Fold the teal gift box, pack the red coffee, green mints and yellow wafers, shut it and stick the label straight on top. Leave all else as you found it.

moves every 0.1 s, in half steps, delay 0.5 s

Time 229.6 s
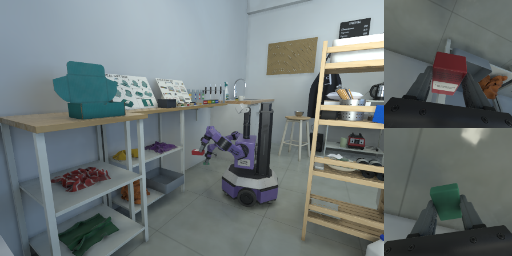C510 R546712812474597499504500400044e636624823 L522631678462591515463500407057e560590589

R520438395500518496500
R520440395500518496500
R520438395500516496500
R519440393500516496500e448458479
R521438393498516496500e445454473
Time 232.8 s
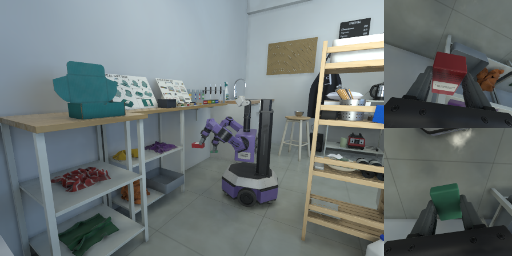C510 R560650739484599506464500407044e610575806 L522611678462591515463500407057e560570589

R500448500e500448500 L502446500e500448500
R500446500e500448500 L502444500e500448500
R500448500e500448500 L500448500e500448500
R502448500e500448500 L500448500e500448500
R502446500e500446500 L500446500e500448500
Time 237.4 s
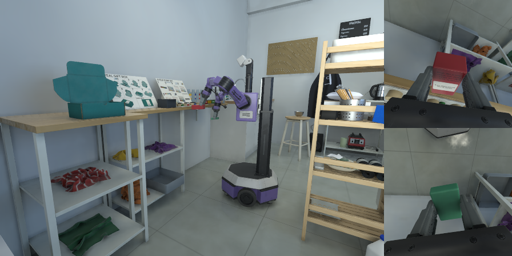C510 R560562739484599506464500407044e609488806 L522523678462591515463500407057e560483589

R500450500e500450500 L500450500e500450500
R500450500e500448500 L502448500e500450500
R500448500e500448500 L502446500e500448500
R500446500e500446500 L500446500e500448500
R500444500e500446500 L500446500e500446500
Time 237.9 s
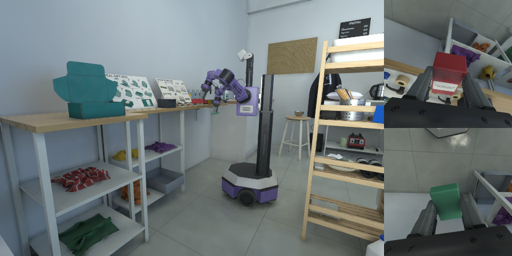C510 R560547739484599506464500407044e610474806 L522509678462591515463500407057e560468589

R500444500e500446500 L500446500e500446500
R500448500e500448500 L500448500e500446500
R502448500e500448500 L500446500e500448500
R502448500e500448500 L500446500e500448500
R500446500e500446500 L502444500e500446500
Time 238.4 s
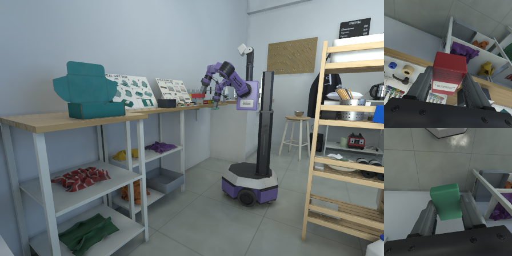C510 R560535739484599506464500407044e610462806 L522497678462591515463500407057e560457589

R500444500e500446500 L502444500e500446500
R500446500e500446500 L502446500e500446500
R500446500e500446500 L500446500e500446500
R500448500e500446500 L500448500e500448500
R500446500e500446500 L500446500e500448500
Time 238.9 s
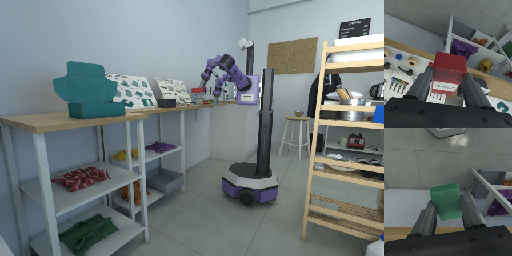C510 R560523739484599506464500407044e610449806 L522485678462591515463500407057e560444589

R502446500e500446500 L500446500e500446500
R502446500e500446500 L500444500e500446500
R502446500e500446500 L500444500e500446500
R500446500e500448500 L502446500e500446500
R500448500e500448500 L502448500e500446500
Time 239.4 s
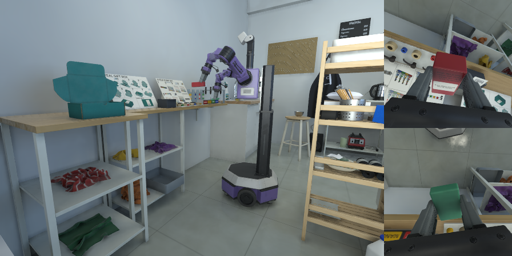C510 R560512739484599506464500407044e610440806 L522474678462591515463500407057e560434589

R500448500e500448500 L502448500e500448500
R500452500e498450500 L500452500e500450500
R500458500e496454500 L500458500e498454500
R500468500e496464500 L500468500e498462500
R500478500e498476500 L500476500e498474500
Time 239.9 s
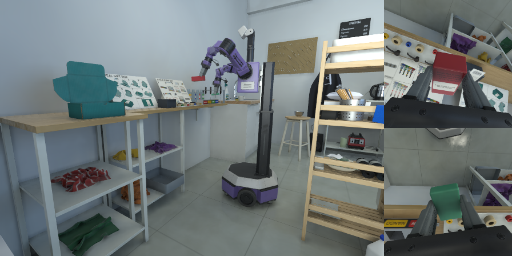C510 R560500739484599506464500407044e610427806 L522461678462591515463500407057e560422589

R502488500 L500486500
hold
hold
hold
B501500502
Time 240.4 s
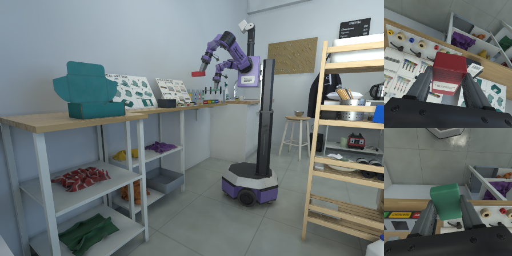C510 R560490739484599506464500407044e609416806 L522452678462591515463500407057e560410589

B503500508
B505500516
B508500525
B511500532
R498498498 B514500540
B516501547
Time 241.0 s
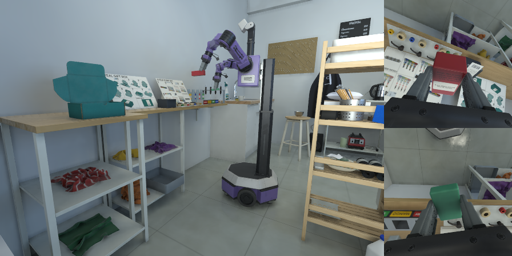C510 R560490739484599506464500407044e609415806 L522451678462591515464500407057e560410588

L500498498 B519501554
B521501558
R498500498 B522501563
L500500498 B524502570
B526502574
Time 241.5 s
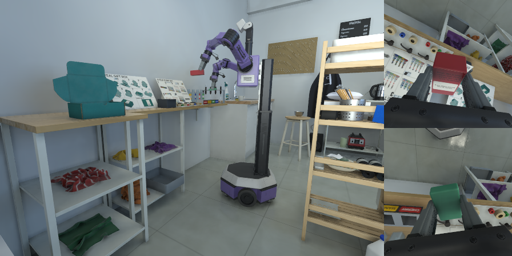C510 R549489731483599504475500403044e586415803 L518451666460591510475500403057e568410580

B527502576
B527502578
B528502582
B528502583
B529503583
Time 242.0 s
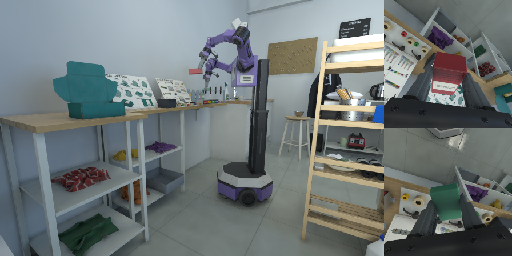C510 R531490713483599500497500400044e556415792 L516451643459591501496500400057e581410570

R502498498 B529503583
B528502580
B527502577
B526502576
B525502573
